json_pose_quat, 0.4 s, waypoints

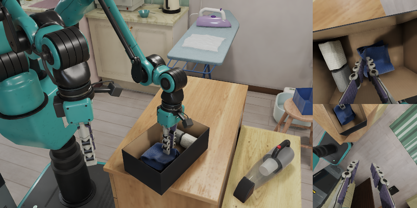R 399 -420 257, 0 0 -100, 43 -90 0, 39. L 533 -153 36, -5 -10 -99, -47 -88 11, 8. Camera 670 -848 715, -20 80 -57, 98 22 -4
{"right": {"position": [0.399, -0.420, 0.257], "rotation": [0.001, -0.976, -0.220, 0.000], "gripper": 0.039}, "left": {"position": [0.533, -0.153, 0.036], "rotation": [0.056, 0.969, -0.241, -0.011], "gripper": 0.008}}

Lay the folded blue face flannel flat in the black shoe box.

{"right": {"position": [0.400, -0.420, 0.257], "rotation": [-0.002, -0.974, -0.225, 0.000]}, "left": {"position": [0.533, -0.154, 0.039], "rotation": [0.056, 0.968, -0.243, -0.014], "gripper": 0.024}}
